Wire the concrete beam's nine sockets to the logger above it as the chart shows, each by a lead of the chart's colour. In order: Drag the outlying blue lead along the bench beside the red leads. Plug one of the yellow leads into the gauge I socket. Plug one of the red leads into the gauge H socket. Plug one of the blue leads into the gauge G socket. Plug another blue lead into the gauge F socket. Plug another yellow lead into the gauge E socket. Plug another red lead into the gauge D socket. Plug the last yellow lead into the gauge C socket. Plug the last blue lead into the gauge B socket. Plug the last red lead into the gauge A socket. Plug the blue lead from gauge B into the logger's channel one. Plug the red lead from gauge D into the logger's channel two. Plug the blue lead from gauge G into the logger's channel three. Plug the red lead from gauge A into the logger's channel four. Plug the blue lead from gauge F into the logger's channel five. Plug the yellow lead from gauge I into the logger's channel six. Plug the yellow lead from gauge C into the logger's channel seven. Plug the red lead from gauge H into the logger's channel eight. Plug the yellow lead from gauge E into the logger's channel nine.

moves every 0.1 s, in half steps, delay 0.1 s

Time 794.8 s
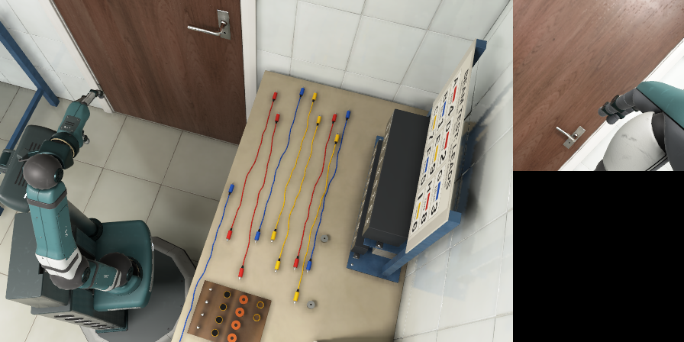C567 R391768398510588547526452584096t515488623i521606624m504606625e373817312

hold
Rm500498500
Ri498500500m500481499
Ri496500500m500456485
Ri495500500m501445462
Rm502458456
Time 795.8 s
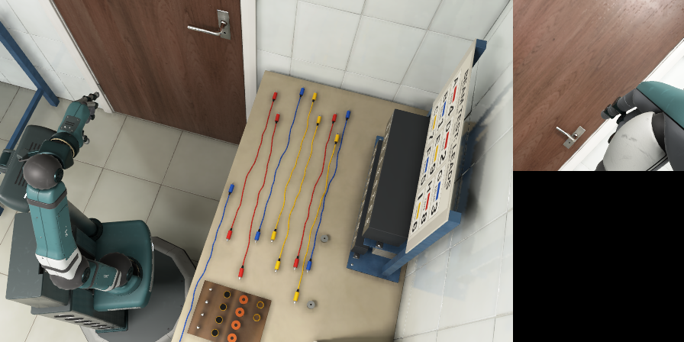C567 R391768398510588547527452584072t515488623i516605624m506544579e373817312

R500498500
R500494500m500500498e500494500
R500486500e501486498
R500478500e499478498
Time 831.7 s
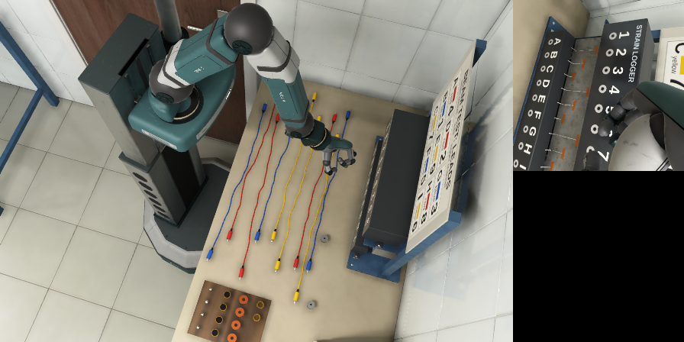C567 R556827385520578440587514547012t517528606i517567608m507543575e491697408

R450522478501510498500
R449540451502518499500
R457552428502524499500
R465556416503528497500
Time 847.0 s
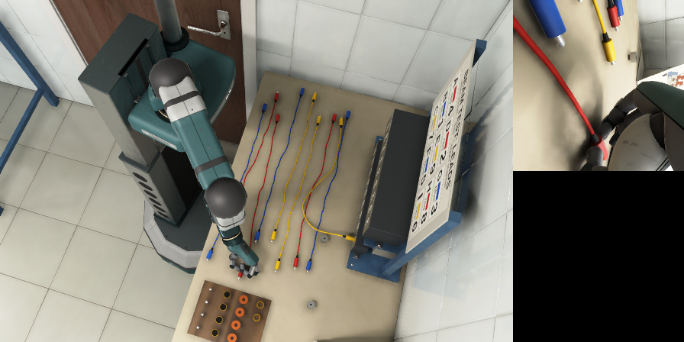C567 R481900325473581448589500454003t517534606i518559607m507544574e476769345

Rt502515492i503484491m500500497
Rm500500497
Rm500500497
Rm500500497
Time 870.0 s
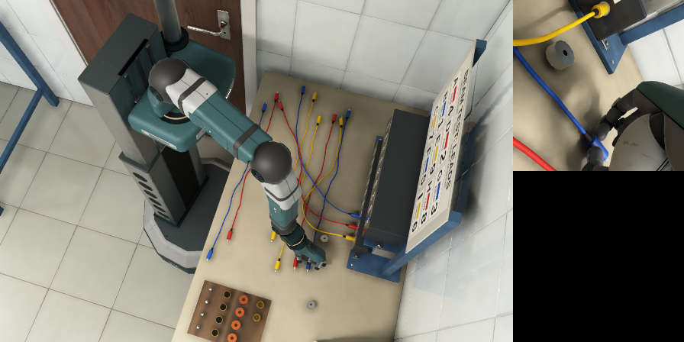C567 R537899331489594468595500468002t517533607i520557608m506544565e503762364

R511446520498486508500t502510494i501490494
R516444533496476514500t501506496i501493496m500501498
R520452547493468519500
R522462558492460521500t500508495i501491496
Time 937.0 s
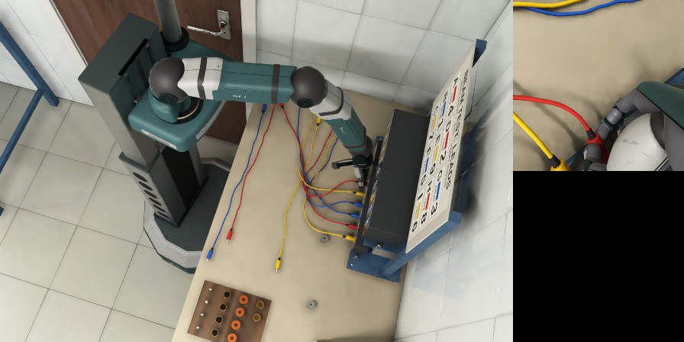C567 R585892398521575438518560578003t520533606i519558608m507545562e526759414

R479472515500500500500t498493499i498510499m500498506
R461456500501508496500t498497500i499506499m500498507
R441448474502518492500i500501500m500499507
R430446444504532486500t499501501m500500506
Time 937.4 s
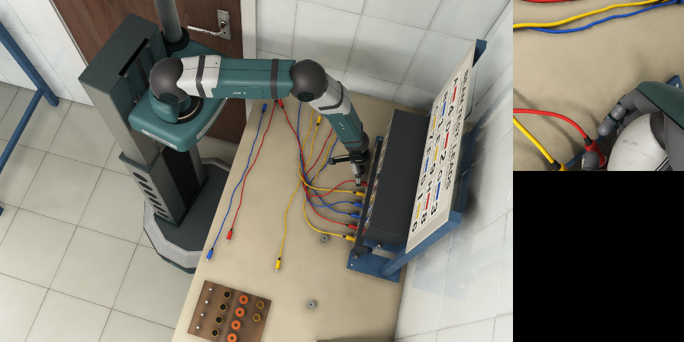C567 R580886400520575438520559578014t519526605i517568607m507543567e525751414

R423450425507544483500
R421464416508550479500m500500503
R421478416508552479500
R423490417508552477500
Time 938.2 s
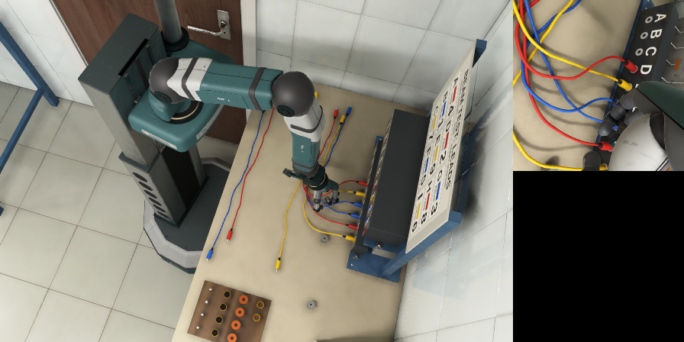C567 R548875370500579439580537548013t518527606i517567608m507543574e514734392

R421510425505550474500
R420514422505550474500
R418516420502550476500
R419520418502550476500
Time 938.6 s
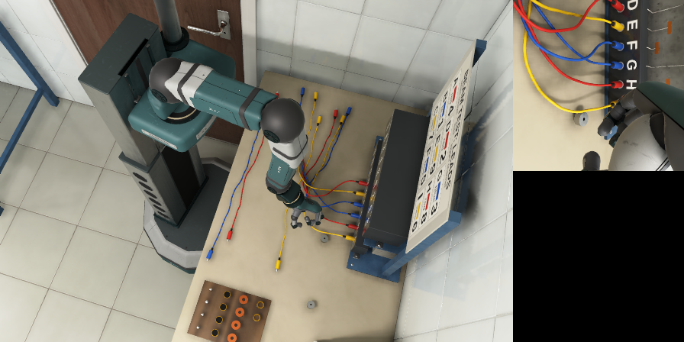C567 R529878353493583444598516510013t518527606i517567608m507543574e506740373

R419524418502546478500
R431526425500538484500
R447528436499528489500
R466528451497518495500
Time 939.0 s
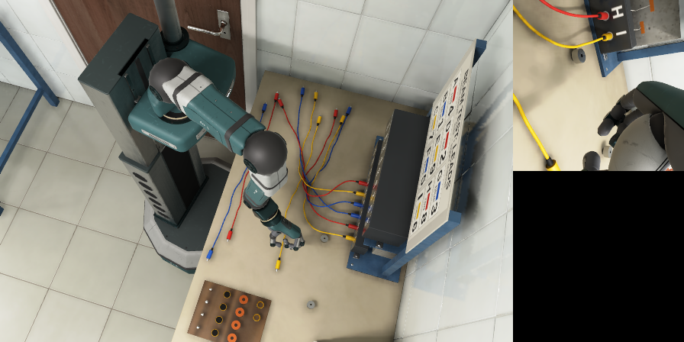C567 R515882339488585448598502481013t518527606i517567608m507543574e498747362

R482524468499510498500
R492514483500504500500
hold
R499500498
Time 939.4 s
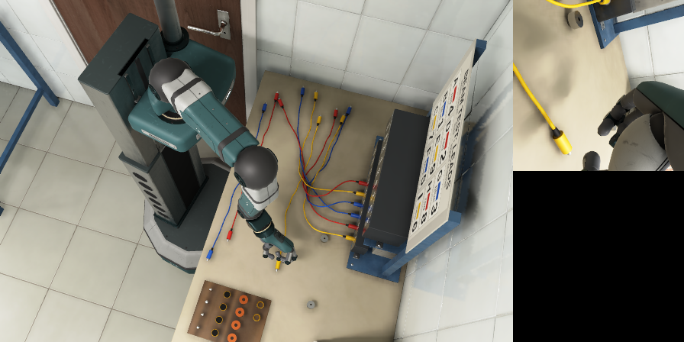C567 R510887332486585449596500472013t518527606i517567608m507543574e494752357

hold
hold
hold
R503512503498498501500
R505526504496494501500
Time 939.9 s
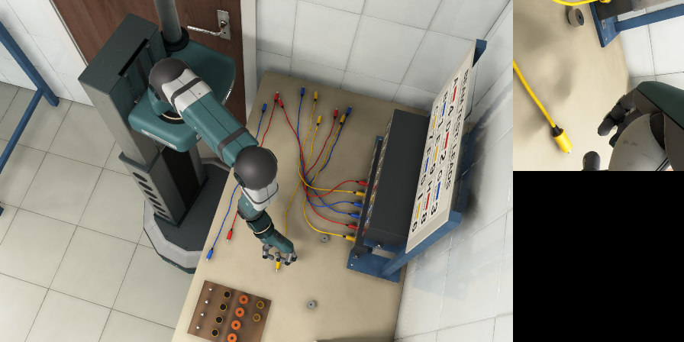C567 R510887331485585449596500472013t518527606i517567608m507543574e494752357

R507536504491492502500
R505540504491492502500
R503538505493494502500
R503532503496496501500t500505500i501495500
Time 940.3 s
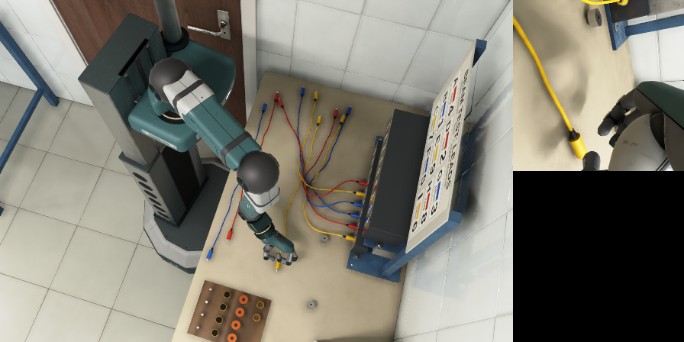C567 R511894332487582444597500477013t518527606i517567608m507543574e496761357

R501524502
R502516501i501495500
R500508500i500495500
R500504500t500501500i500495500
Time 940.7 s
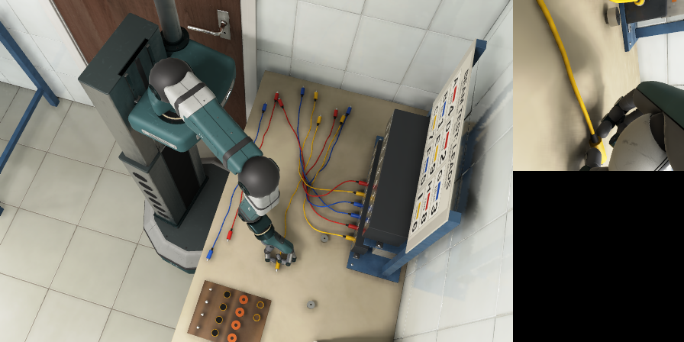C567 R512899332488581443598500479006t518531606i518562608m507543574e496767357

Rt500502500i500495500
Rt500501500i500499500
Rt501504497i501495497m500500499
Rt501511494i502489493m500500497
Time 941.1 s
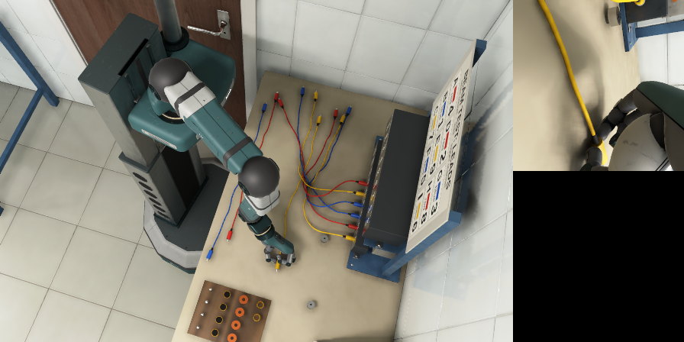C567 R512899332488581442598500479003t517533607i518558608m507543574e496767357

Rt502515492i503485491
Rm500500497
Rt502516492i503484491m500500497
Rm500500497
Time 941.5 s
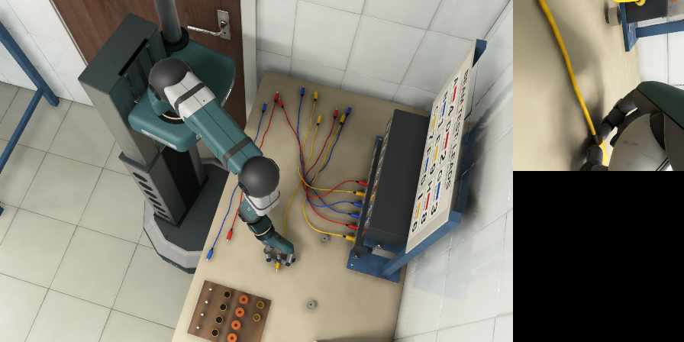C567 R512900332488581442598500479002t518534606i519558607m507543571e496767357

R499500502m500500497
R498486506
R499470510499498502500m500500497
R512458526499490504500t501513493i501487492m500500497
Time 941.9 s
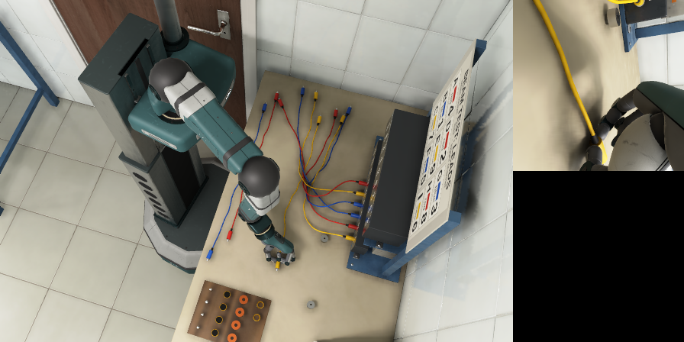C567 R512898332488581443598500479002t518534606i520558608m507543567e496766357

R525456546498482506500t501508496i501491495m500500497
R540458567499474510500t501507497i499493496m500501497
R550462582498464514500t502507497i497492495
R556468590497458518500t502509495i500490494m500501499
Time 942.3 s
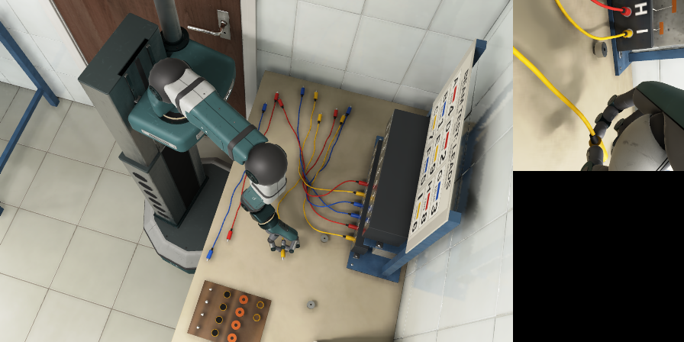C567 R517889342492580441600504492001t517534606i521557608m507544564e502756363

R558476592497456520500t502511494i502488493
R558480590496454522500t501513493i502487492m500501500
R557482588494454521500t501514492i500486490
R557484588494454521500t503515492i498485490
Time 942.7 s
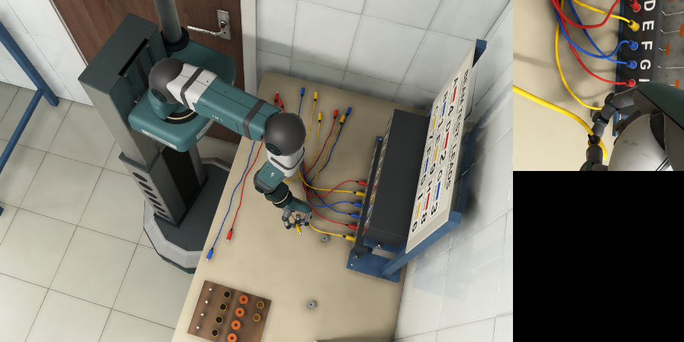C567 R529883360500578437595519523001t518534606i524556608m507545563e512747378

R555484587495454519500i500484489
R555486587493454519500i503484489
R555488587493454519500
R555490589493454519500
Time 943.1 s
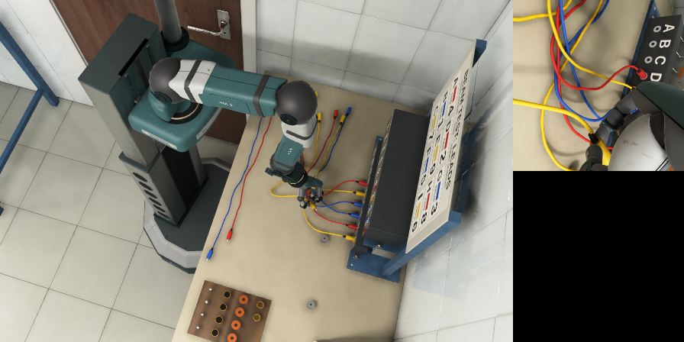C567 R541880378511575435578534552002t518534606i518557608m507545563e518740394

R554490591491454516500
R553496595491454516500
R557504596491454516500
R564518592492456514500
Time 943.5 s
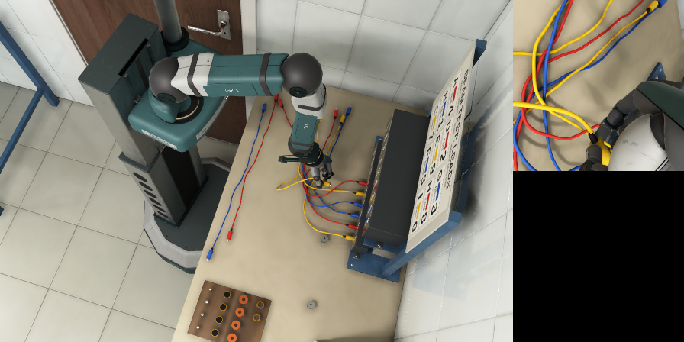C567 R553878397524573436551547572002t519534606i518557608m507545563e521737410

R571532581492462512500
R575540553495474511500
R575540522496486507500
R568536502
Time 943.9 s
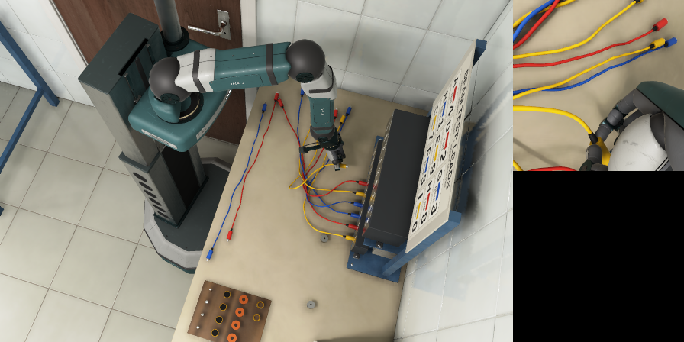C567 R568884412534572439525555579002t519534606i518557608m507545563e524744421

R556530492500500500500
R539520492
R526514495501502498500
R513506497t501514492i503487491
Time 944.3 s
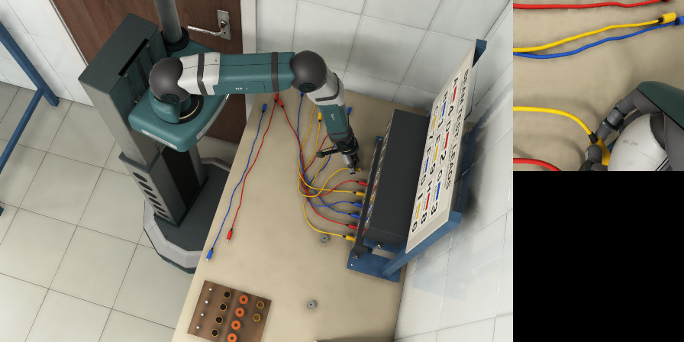C567 R580891411534572439523557579002t519534606i518557608m507545563e526754421

Rt501510495i502490494m500500499
Rt500506497i501493496
R500500500
hold
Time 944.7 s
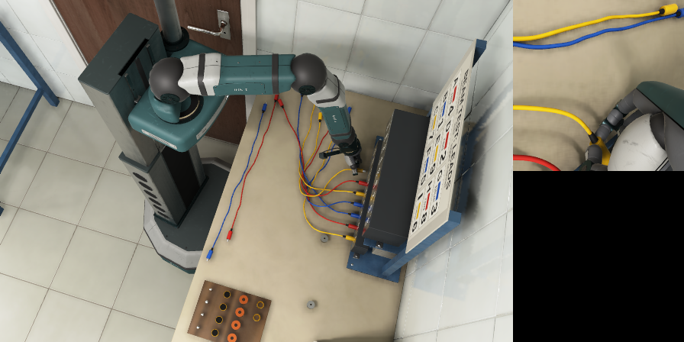C567 R582892410534572439524556579002t519534606i518557608m507545562e526755420

R502500499501502504500m500500501
R502498499502504509500
R502498499502504515500
R504500499502504517500
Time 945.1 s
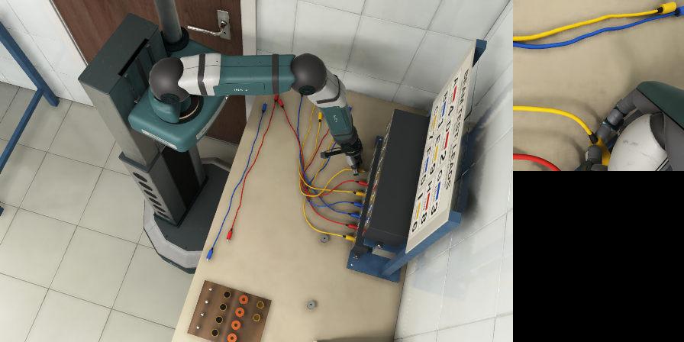C567 R582892410531573439523556579002t518534606i518557608m507545562e526755420

R505500497502506517500
R505500497502506517500
R502500499503504513500
R502498499502504509500
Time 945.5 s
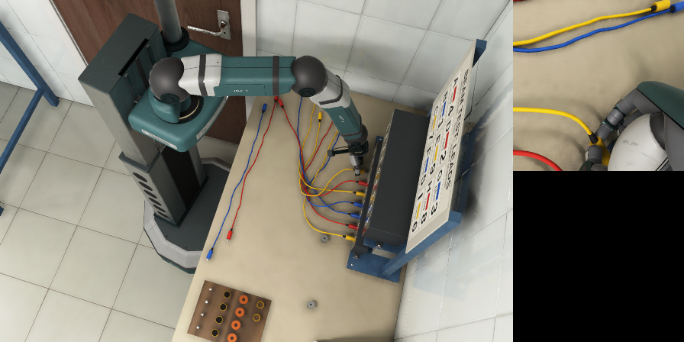C567 R583892410519577439519558579002t518534606i518557608m507545563e526758420

R501498498501502504500
hold
R500500500
hold
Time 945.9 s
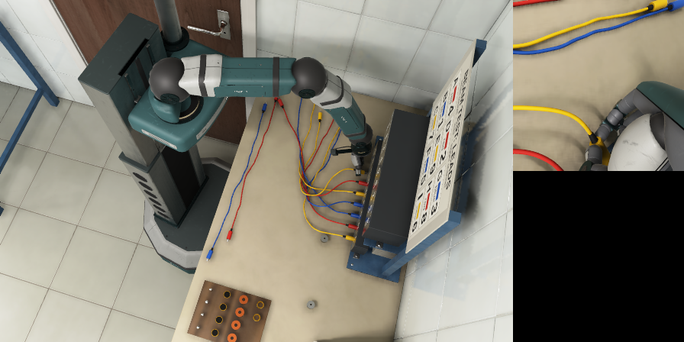C567 R583892410515578439517558579002t518534606i518557608m507545563e526759420

hold
R502500499499498498500
R504500499499498496500
R507500498
R511500497
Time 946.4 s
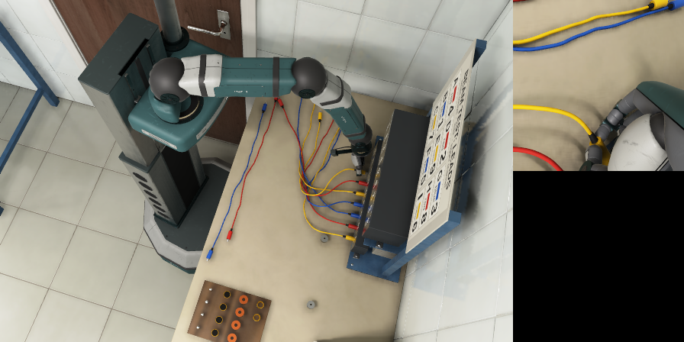C567 R583892410517578439518558579002t518534606i518557608m507545563e526759420

R512500495
R511500497
R514498495t500507497i502492495
R514498495t500509496i502490494
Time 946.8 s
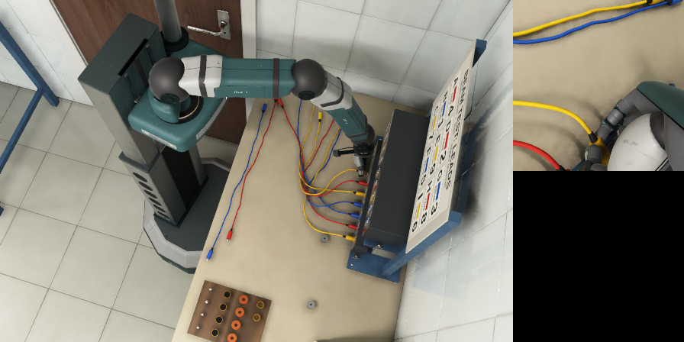C567 R585892409517578439518558579002t519534606i518557608m507545563e526760419

R512498495t500510495i503489493
Rt500512494i503487492
R509498498501500498500t499514493i501486491
R506500500t499516492i499485491
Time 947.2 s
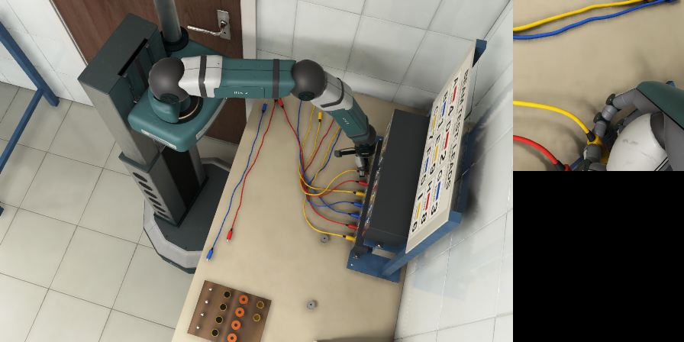C567 R586892408517577439518558579002t520534606i520557607m507545563e526760419

Ri503485490
hold
R509498496t500515492
R512496495499498496500
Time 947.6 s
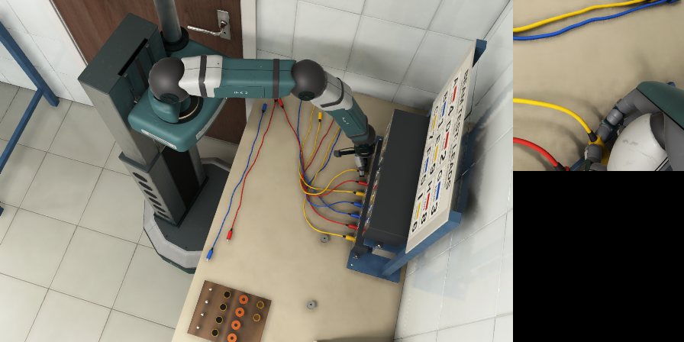C567 R586892409517577439518558579002t520534606i519557608m507545563e526760419

R516496494500496494500
R519494493499498496500
R519494493
hold
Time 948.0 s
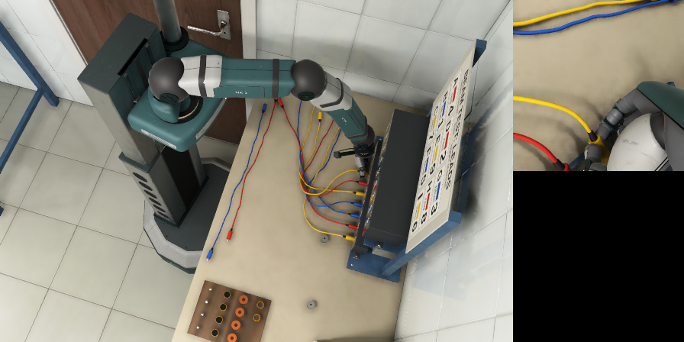C567 R587892408520577439517559579002t520534606i519557608m507545563e526760419

hold
R506498500t499513494i502486491
R500500500t500505498i501494497
R498500501t500499500i499501500
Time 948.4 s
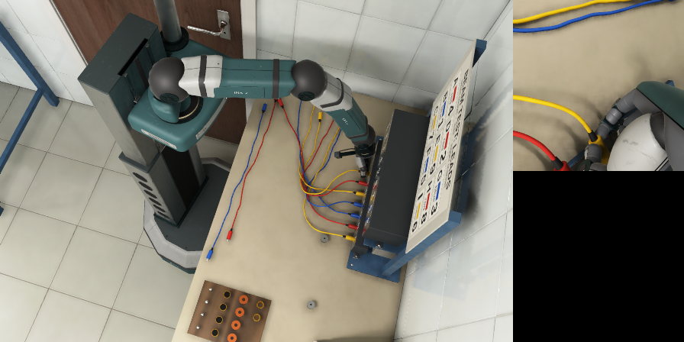C567 R587892408520577439518558579002t520534606i520557608m507545563e526760419

R495500503i499501500
R489488509500498500500t500497500i499503500
R477474515t500495500i500504499
R453458506501502496500t499492501i499509499m500499505
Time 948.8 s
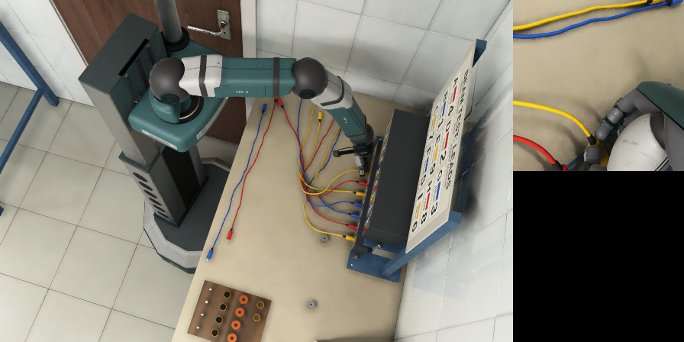C567 R586890409521577439517558579005t520532606i519560608m507545563e526758420

R429450487502510494500t498495501i499507500m500499506
R412450466502520492500t498498500m500500506
R404452449505526491500m500500506
R398458441503530488500m500499505
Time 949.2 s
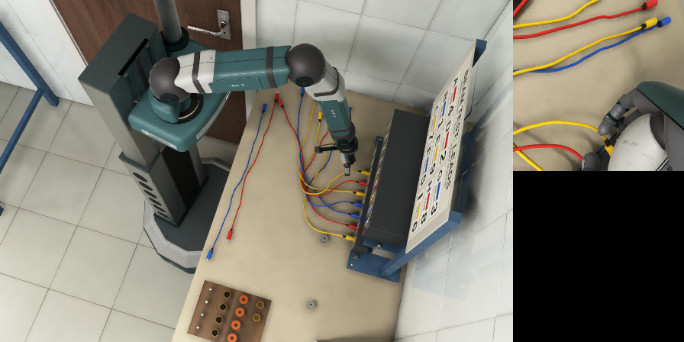C567 R570880406519576438528556578015t518526607i518567608m507544569e523742418

R395466436504534486500
R391478435504536485500m500500502
R392486433505540483500
R392494433505542483500
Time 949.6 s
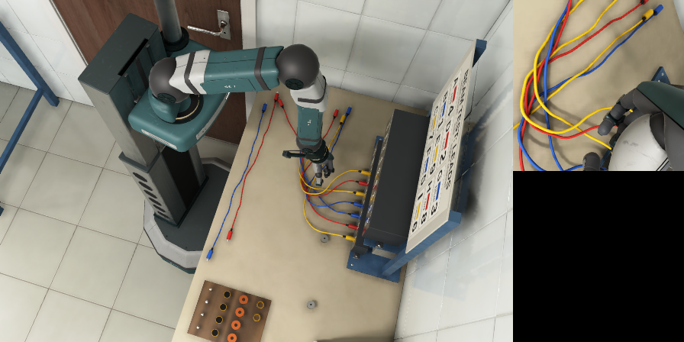C567 R547873393512577437553549570014t517526606i518567608m507544574e518730409

R389498435503544482500
R387502434503546480500
R389506435503548480500
R389510437501550480500
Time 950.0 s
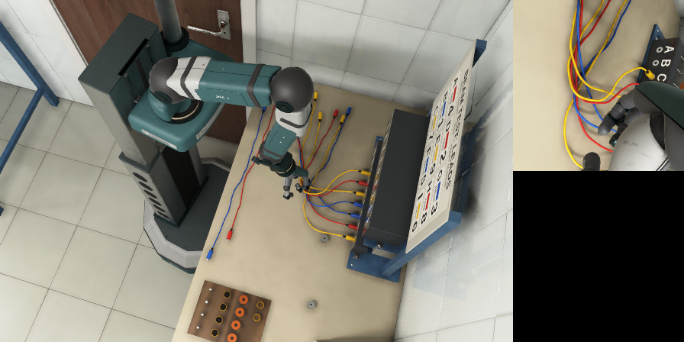C567 R523873381502578438579537548014t517526606i518567608m507544574e514731394

R391512437501552480500
R393514438499554479500
R394514440499554481500
R397514443496554482500
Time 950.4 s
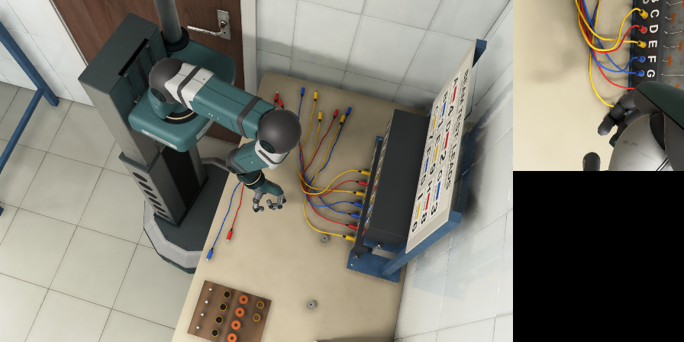C567 R500875369490580440596523514014t517526606i518567608m507544574e507742374

R399514444496554482500
R398514441494554484500
R398516441493554486500
R398520439493554488500
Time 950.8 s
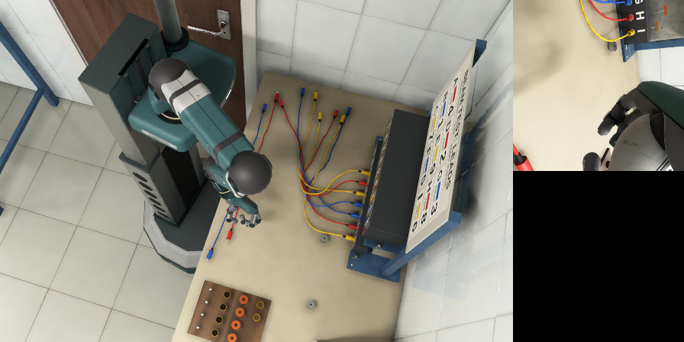C567 R479878357477581445596510474014t517526606i518567608m507544574e491754354

R402522440493552488500
R415524446494544492500
R430526452495534495500
R453526460498522499500
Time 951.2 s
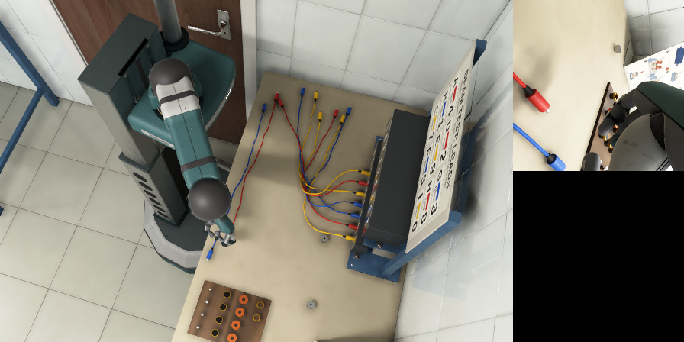C567 R460883346466581452582501443014t517526606i518567608m507544574e468761342

R472524472500512500500
R488514484
hold
hold
